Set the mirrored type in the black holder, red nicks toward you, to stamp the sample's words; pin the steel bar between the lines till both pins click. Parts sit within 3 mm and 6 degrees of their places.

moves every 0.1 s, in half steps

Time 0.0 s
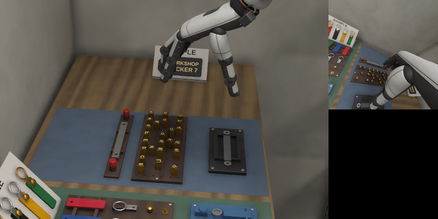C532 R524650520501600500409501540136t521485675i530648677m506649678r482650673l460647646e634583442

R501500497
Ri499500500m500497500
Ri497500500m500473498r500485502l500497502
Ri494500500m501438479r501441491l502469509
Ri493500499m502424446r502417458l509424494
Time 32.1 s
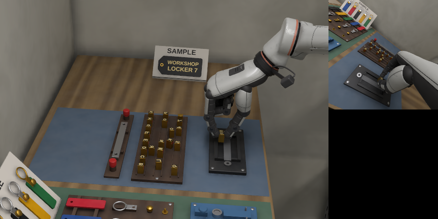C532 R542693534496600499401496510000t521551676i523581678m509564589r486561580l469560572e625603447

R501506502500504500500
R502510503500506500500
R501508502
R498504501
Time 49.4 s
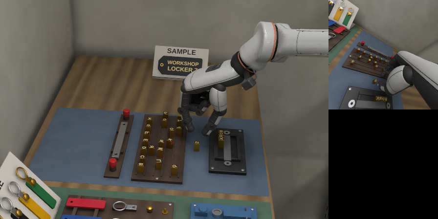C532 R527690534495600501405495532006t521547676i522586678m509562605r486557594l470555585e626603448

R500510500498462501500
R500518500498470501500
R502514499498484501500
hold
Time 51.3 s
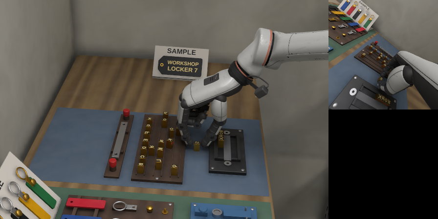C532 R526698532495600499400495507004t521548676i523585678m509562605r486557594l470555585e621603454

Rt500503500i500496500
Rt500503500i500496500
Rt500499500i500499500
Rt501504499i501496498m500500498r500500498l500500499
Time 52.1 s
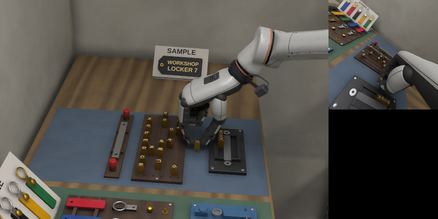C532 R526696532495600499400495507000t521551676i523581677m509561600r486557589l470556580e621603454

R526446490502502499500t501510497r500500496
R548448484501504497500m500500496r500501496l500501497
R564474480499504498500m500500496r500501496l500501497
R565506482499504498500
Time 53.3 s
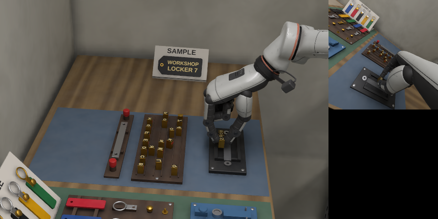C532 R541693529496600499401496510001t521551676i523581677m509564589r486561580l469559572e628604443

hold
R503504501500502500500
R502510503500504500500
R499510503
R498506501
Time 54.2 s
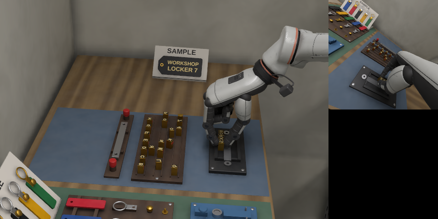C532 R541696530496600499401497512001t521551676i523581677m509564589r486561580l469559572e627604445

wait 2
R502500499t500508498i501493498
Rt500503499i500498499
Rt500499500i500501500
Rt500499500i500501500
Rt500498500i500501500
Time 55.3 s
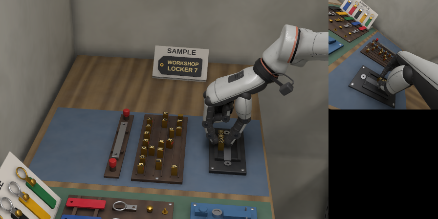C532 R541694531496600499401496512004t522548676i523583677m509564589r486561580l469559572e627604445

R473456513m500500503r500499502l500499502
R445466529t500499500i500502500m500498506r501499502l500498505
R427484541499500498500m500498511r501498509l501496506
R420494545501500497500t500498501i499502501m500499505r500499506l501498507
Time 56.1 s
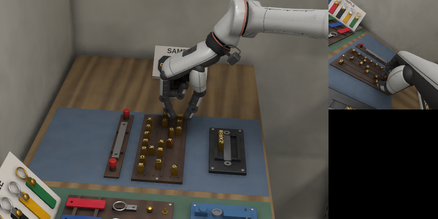C532 R513687548500600498401500511006t521547677i522586678m509562601r486558590l469556583e610606468

R420500545m500500503r500500503l501499502
R427504541501500502500
R448516529m500500503r500499502
R469524518
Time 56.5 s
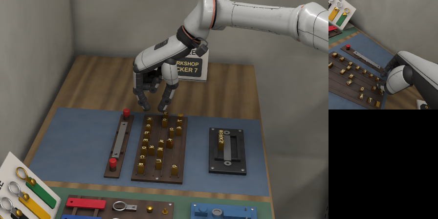C532 R498689557501600498401501511006t521547677i522586678m509562604r486558593l470556585e598612481

R488516507504500503500r500499501
R497504499
hold
hold
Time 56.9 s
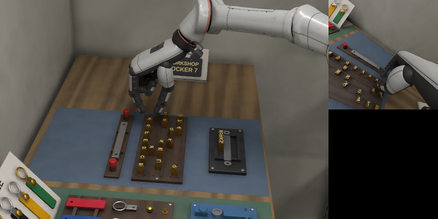C532 R496691558500600499401500511006t521547677i522586678m509562605r486557594l470555585e597612482

R501512493
R501524486
R501524486
R500516491
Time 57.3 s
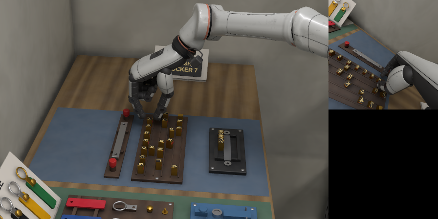C532 R496694556500600499401500511006t521547677i522586678m509562605r486557594l470555585e597612481

R500510496
R501506497
hold
hold
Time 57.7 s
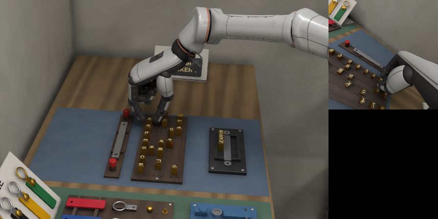C532 R495696556500600499401500511006t521547677i522586678m509562605r486557594l470555585e597612481

Rt500504500i501497500
Rt500506500i501494500
Rt500506500
Rt500501500i500499500
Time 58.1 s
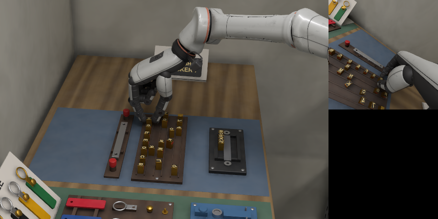C532 R495696556500600499401500511001t521550677i523583679m509562605r486557594l470555585e597612481

Rt500506498i500495498m500500499r500500499l500500499
Rt501510496i502490496m500499495r500500496l501500496
R503496496t501513495i502487495
R503476496t501513496i502488496m500500495r500500496l501501496
R509454492m500500495r500500496l501501496
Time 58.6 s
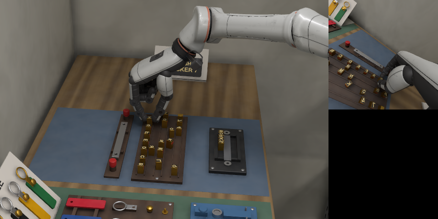C532 R496695556500600499401500511000t522551676i523581678m509562601r486557590l470556581e598612480

R535450476r500501496
R561462457m500500496r500501496l501501497
R577478445m500500496r500501496l500501497
R584494441
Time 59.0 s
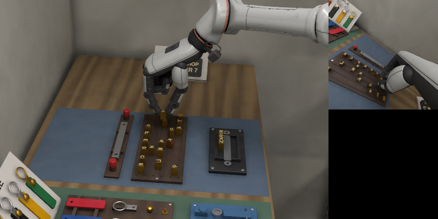C532 R507686548499600500401499511000t521551676i523581678m509562595r486558584l470557576e608606470

R586500437m500500496r500501496l500501497
R589500438
R587500439m500501496r499502498l500501498
R587502439496498497500
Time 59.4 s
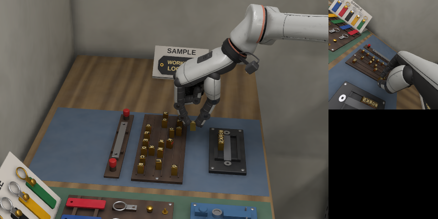C532 R526686535499600500401499511000t521551676i523581678m510563591r486559581l469559573e622603454

R584508441
R574514449m500501499r500502499l500501499
R544528473
R517536493
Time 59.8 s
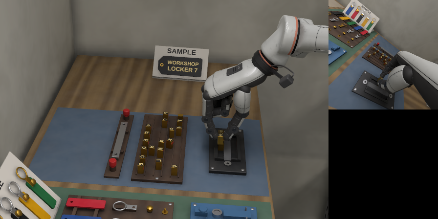C532 R540689525498600500401498511000t521551676i523581678m510564589r486561580l469560572e630604441

R504528500
hold
hold
hold
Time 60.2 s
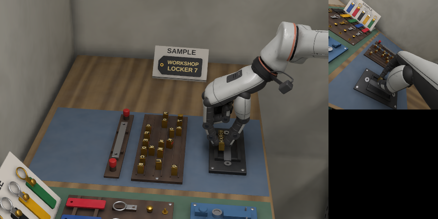C532 R541693525500600498401500510000t521551676i523581678m510564589r486561580l469560572e629604442

R500506500500502500500
R500510504500506500500
R499508503
R498506501
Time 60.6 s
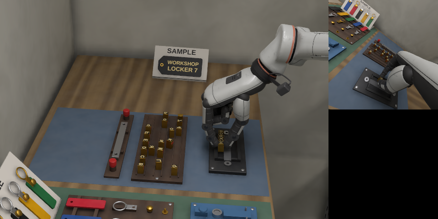C532 R540694526500600498401500513000t521551676i523581678m510564589r486561580l469560572e629604443

R500506500501500502500
R502508499
R502506499
R501502502
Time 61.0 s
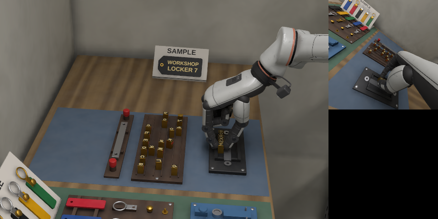C532 R541696527499600498401499513000t521551676i523581678m510564589r486561580l469560572e628604443

R501500502
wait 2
Rt501506498i501494498
Rt499500500i500499500
Rt500499500i500501500
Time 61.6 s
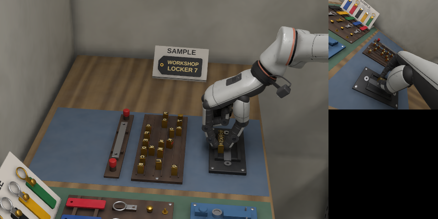C532 R541696527499600498401499513001t522550677i523581678m510564589r486561580l469560572e628604443

Rt500499500i500502500
Rt500498500i500502500
Ri499503500
Rt500498500
Ri500501500
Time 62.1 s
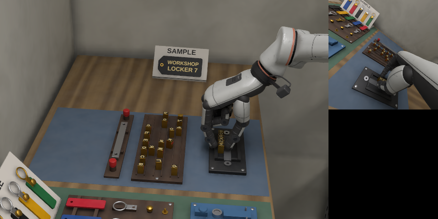C532 R541696527499600498401499513005t522548677i523585678m510564589r486561580l469560572e628604443

Rm500498504r500498503l501498503
Ri500501500m500499506r500496505l500499505
R501486497m499499511r500498509l500498505
R501464497m499499509r500499506l502496505
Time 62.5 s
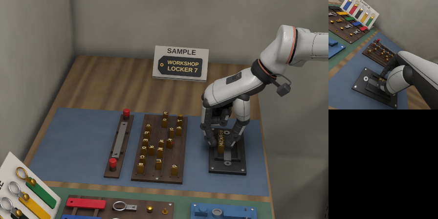C532 R541694527499600498401499513006t522547677i523586678m509562598r486558587l469558577e628604443

R485454511m499501506l502497505
R459464533m500500503r500500503l501498504
R437480552m500500503r500500503
R426492560500498500500m500500503r500500503l500500502
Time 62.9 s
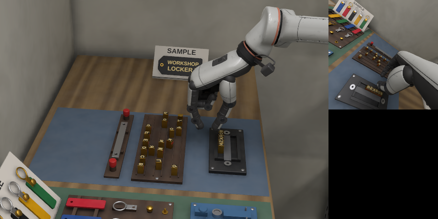C532 R530687536500600498401500513006t522547677i523586678m509562603r486558591l470555582e623603451

R424498561m500500503r500500503l500500502
R424500561503500501500
R424500561l500501502
R428502559504498503500
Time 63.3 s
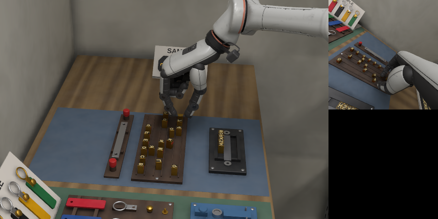C532 R516687549501600498401501512006t522547677i523586678m509562605r486558593l469555584e611605468

R440508548
R459522533l501500500
R478522517
R494510506
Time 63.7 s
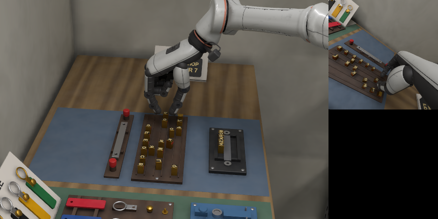C532 R506690557501600499401501511006t522547677i523586678m509562605r486558594l470555585e603609478

hold
hold
hold
R500512491500500500500
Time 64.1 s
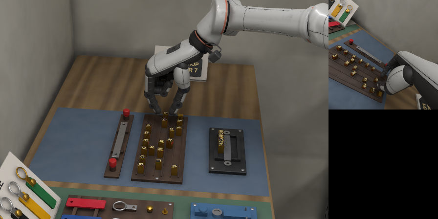C532 R506691557500600499401500511006t522547677i523586678m509562605r486558593l470555585e603609477

R501524486
R501526486
R501518490
R502510495
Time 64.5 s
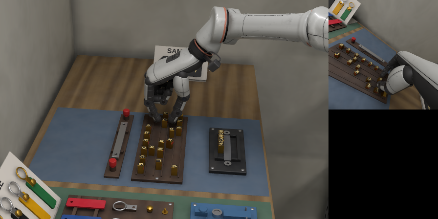C532 R506696555500600499401500511006t522547677i523586678m509562605r486558594l470555585e603609477

R501506497
hold
hold
Rt500503500i500498500
Rt500505500i500496500
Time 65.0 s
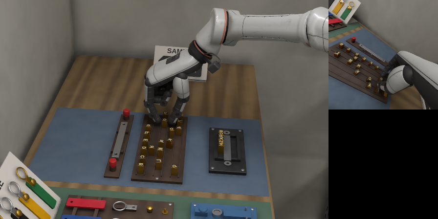C532 R506696555500600499401500511004t522548677i523585678m509562605r486558593l470555585e603609477

Rt500505500i500495500
Rt499505500i500495500
Rt500502499i500498499
Rt501507498i501494498m500500498r500500498l500500498
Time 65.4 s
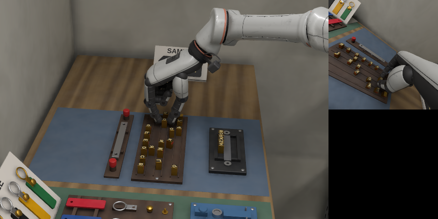C532 R506696555500600499401500511001t521550677i522583678m509562605r486558593l470555585e603609477

Rt501512496i502490496m500499495r500500496l501500496
Rt501513496i502489496r500500496
R501496497t501513496i502488496m500500495r500500496l501501496
R503478496m500500495r500500496l501501496
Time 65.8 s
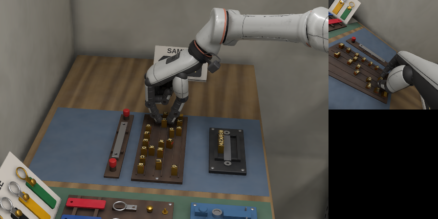C532 R506696555500600499401500511000t522552676i523582678m509562599r486557588l470556580e603609477

R507458492r500500496
R525450475m500500496r499501496l500501497
R544458457m500500496r499501496l500501497
R560476443
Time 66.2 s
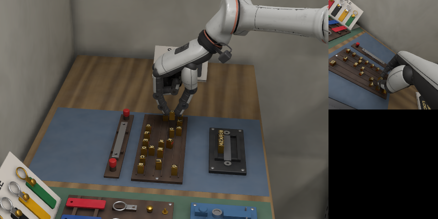C532 R512686549499600500401499511000t522552676i523582678m509562594r486558583l470557576e608606470

R568492434m500500496r500501496l500501497
R571500430
R571500430m500501497r500502498l500501498
R570500433
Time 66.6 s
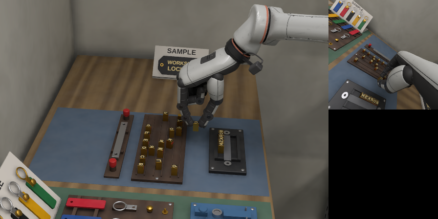C532 R527686534499600500401499511000t522552676i523582678m509563591r486559580l469559573e621603454

R570502433496498497500m500502498r499502499l500501499
R566510438
R557520447
R534528471
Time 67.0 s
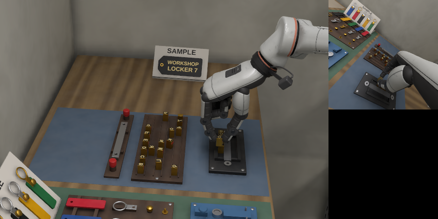C532 R540689522499600499401499511000t522552676i523582678m509564589r485561580l469560572e631604440

R512532493
R503524501
hold
hold
hold
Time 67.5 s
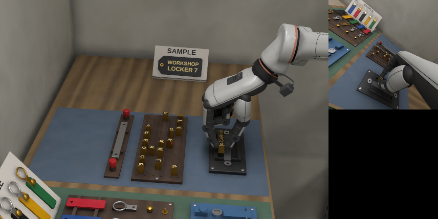C532 R541692523500600498401500510000t522552676i523582678m509564589r485561580l469560572e631604440

R500506500500502500500
R502512503500506500500
R502510503
R500506500
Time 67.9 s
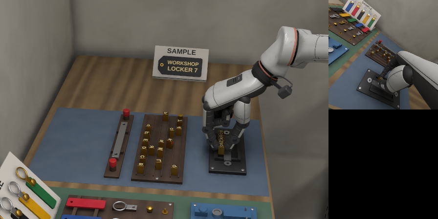C532 R541694523500600498401500513000t522552676i523582678m509564589r485561580l469560572e630604441

R499506498
R500508500
R501506502
R503502501
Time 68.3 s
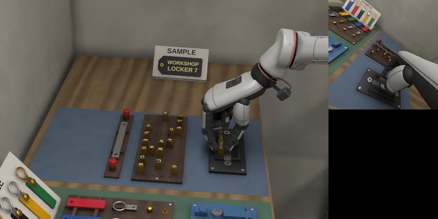C532 R541696524500600498401500513000t522552676i523582678m509564589r485561580l469560572e630604441

R503500501
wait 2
Rt501509497i501491497
Rt500503499i500497499
Rt500499500i500501500
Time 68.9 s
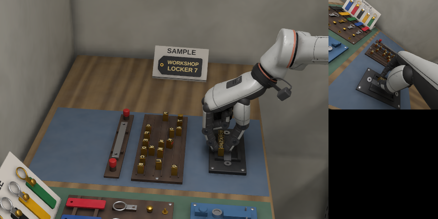C532 R541696524500600498401500513001t522551676i523582678m509564589r485561580l469560572e629604441

Rt500499500i500501500
Rt500498500i500502500
Rt500498500i500502500
Rt500498500i500502500
Rt500498500m500499502r500499502l500499502
